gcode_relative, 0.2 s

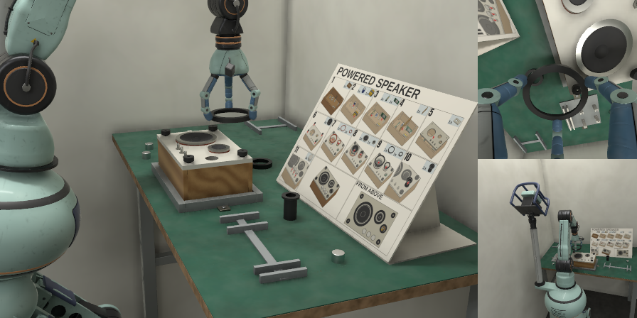R 416 32 144, 2 0 -100, -67 74 -1, 97, tips 0 -60 147, 47 28 147, -47 27 147. Base. Camera -30 -1246 481, 33 89 -32, 94 -34 0

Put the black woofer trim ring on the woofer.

G91 G1 X-49.5 Y-21.9 Z-3.5 A0.2 B0.4 C-1.2 S82.8
